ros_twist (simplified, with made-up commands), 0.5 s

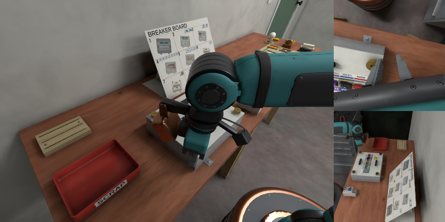R 524 108 85, 0 0 -100, -9 100 0, 31. Base. Camera 488 373 460, 31 -69 -66, -90 -43 3

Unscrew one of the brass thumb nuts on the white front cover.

twist: {linear: {x: -0.030, y: -0.033, z: 0.000}, angular: {x: 0.00, y: 0.00, z: 0.00}}
gripper: {position: 0.032}
cmd_vel: {linear: {x: 0.000, y: 0.000}, angular: {z: 0.000}}
